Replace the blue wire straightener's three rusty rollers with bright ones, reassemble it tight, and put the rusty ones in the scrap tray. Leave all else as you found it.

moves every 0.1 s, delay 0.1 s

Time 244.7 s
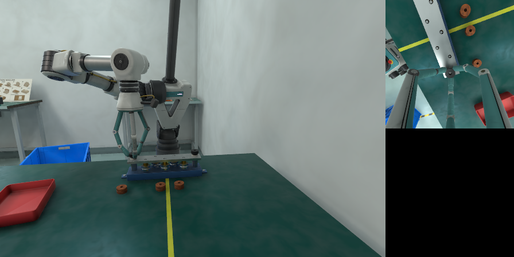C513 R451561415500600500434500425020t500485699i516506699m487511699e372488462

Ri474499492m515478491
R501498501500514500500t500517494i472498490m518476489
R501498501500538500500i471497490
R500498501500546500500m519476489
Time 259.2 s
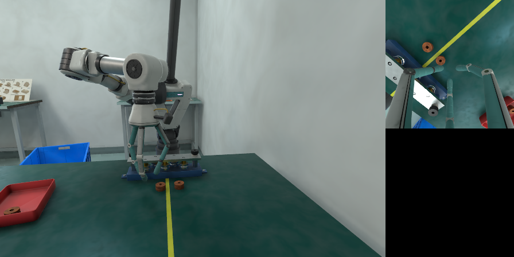C513 R470567391499600499412499452038t500475699i522513700m478513700e397487450

R519507508501488500500
R508503504
hold
R500499502
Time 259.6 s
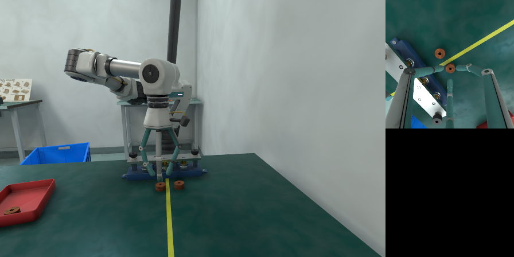C513 R477570394499600500419500441038t500475699i522513700m478513700e402488448

hold
hold
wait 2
R500498500
hold
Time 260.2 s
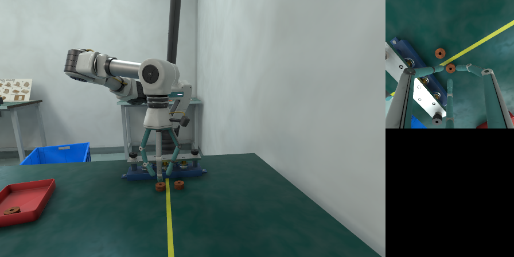C513 R477570394500600500419500441038t500475699i522513700m478513700e402488448

hold
R500499501
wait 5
R501508501
R501518501e503507497
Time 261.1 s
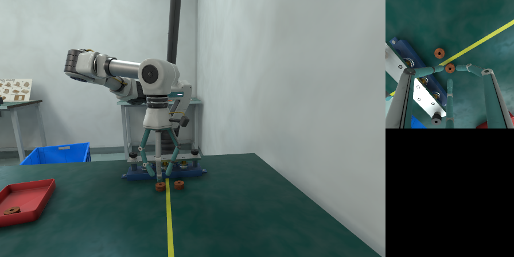C513 R476570394500600500419500441038t500475699i522513700m478513700e402488448

R501524501
R500521501
R500513501
hold
